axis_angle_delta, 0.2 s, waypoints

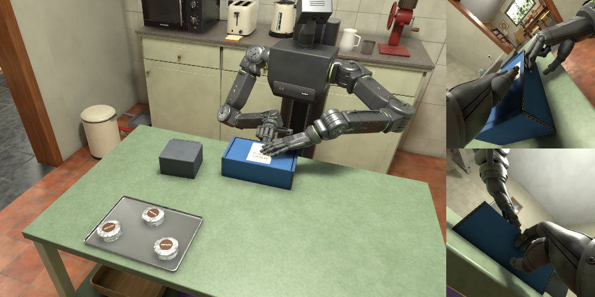R 548 46 40, 85 16 -50, 50 9 86, 21, tips 13 22 104, 20 56 105, 5 56 105, -9 34 55, -18 34 49. L 583 129 44, 15 -19 -97, -44 86 -24, 25, tips 47 -87 62, 23 -121 81, -1 -128 86, -14 -121 83, -33 -102 74. Base. Camera 1469 363 697, -73 -39 -57, -48 88 2

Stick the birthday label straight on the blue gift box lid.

right position: 0.1 0.0 0.0; gripper: 2.0; thumb: 0.0 0.0 0.0; index: 0.0 0.1 0.0; middle: 0.0 0.0 0.0; ring: 0.0 0.0 0.0; little: 0.0 0.0 0.0
left position: -2.1 -0.4 -0.4; rotation: 0.79 0.32 -0.52 1.8; gripper: 1.1; thumb: 0.0 -0.1 0.0; index: 0.0 0.0 0.0; middle: 0.9 1.2 1.1; ring: 0.0 0.2 0.2; little: 0.0 -0.1 -0.2
base: 0.0 0.1 -0.1
